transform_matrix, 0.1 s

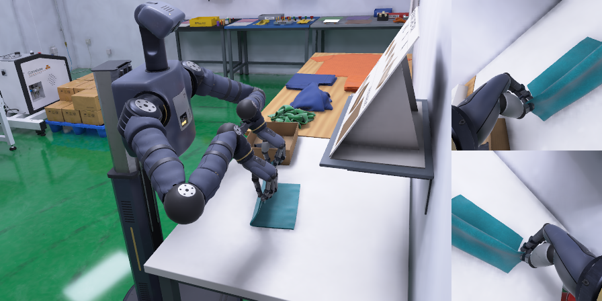R 404 -147 915, -6 0 -100, 100 0 -6, 1, tips 14 36 125, 21 52 126, 4 51 126, -13 47 122, -27 49 109. L 403 93 893, -6 1 -100, -99 9 6, 3, tips 16 -35 125, 22 -53 126, 4 -53 126, -13 -47 122, -27 -49 110. Base. Camera 573 -1215 1575, -23 88 -42, 97 22 -8
right matrix: 0.005 0.998 -0.056 0.404 1.000 -0.005 0.000 -0.147 0.000 -0.056 -0.998 0.915; gripper: 0.001; thumb: 0.014 0.036 0.125; index: 0.021 0.052 0.126; middle: 0.004 0.051 0.126; ring: -0.013 0.047 0.122; little: -0.027 0.049 0.109
left matrix: -0.092 -0.994 -0.061 0.403 -0.996 0.092 0.005 0.093 0.000 0.061 -0.998 0.893; gripper: 0.003; thumb: 0.016 -0.035 0.125; index: 0.022 -0.053 0.126; middle: 0.004 -0.053 0.126; ring: -0.013 -0.047 0.122; little: -0.027 -0.049 0.110
base: 0.000 0.000 0.000

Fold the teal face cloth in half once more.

right matrix: 0.010 0.998 0.057 0.415 1.000 -0.010 0.001 -0.148 0.002 0.057 -0.998 0.908; gripper: 0.000; thumb: 0.016 0.051 0.121; index: 0.020 0.043 0.123; middle: 0.005 0.047 0.124
left matrix: -0.093 -0.994 0.054 0.411 -0.996 0.094 0.002 0.091 -0.007 -0.054 -0.999 0.889; gripper: 0.000; thumb: 0.016 -0.048 0.120; index: 0.021 -0.044 0.123; middle: 0.005 -0.047 0.124
